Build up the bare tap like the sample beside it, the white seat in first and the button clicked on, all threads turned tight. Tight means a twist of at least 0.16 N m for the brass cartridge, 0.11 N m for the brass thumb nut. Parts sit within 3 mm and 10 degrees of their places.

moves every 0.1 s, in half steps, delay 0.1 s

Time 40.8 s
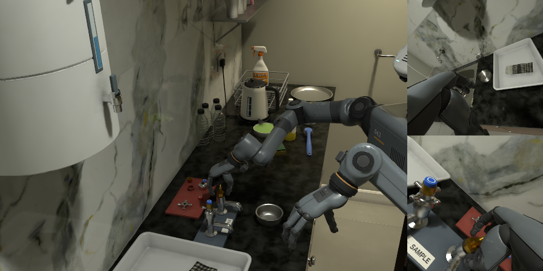C527 R502732584500600500400500509023t517518623i526572625m506543569r487541560e585684650 L554671450500600500598500520096t517513622i529394623m506393625r482393621e644676422

R496500496500396500500t500501500m500501504r500500505e516452527
R496500498500406500500m500501502
R496498500500414500500m500500502
R498500500498418500500m500500501
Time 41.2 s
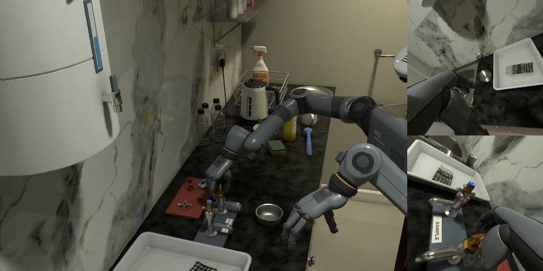C527 R501733584500600501422501438024t517518623i526574625m506544574r487540566e589675657 L553672450500600500598500520096t517513622i529394623m506393625r482393621e644676422

R498498498498418500500
R500500496500414500500
R502498494500404500500
R502500494500396500500
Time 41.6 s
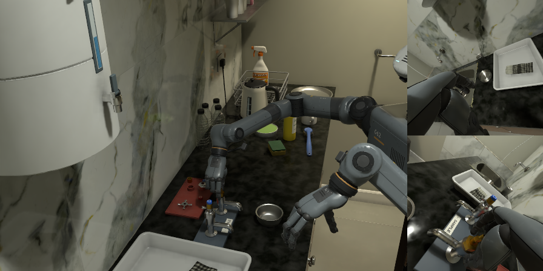C527 R501733584499600500474500403024t517518623i526574625m506544575r487541566e584675651 L553671450500600499598500520096t517513622i529394623m506393625r482393621e644676422

R502500496502390500500
R504500496502390500500t500504500i499496500
R506500496502388500500t500510500i499490500e441480372
R506500498502402500500t500505499i499495499
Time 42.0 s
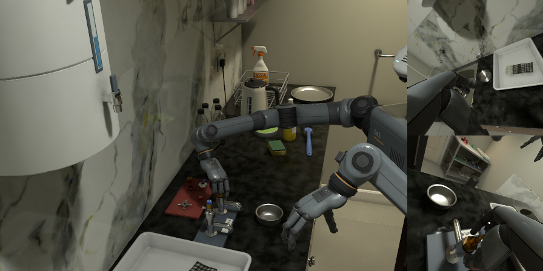C527 R502733583499600499553499415022t517520623i526573625m506544575r487541566e570678631 L553672450500600499598500520096t517513622i529394623m506393625r482393621e644676422

R504498500504436500500t500499500i500499500
R502500502504468500500t500498500i500497500
Rt501508499i499491498m500500499r500500499
R500500504502512500500t502520496i499480494m500500497r500500497
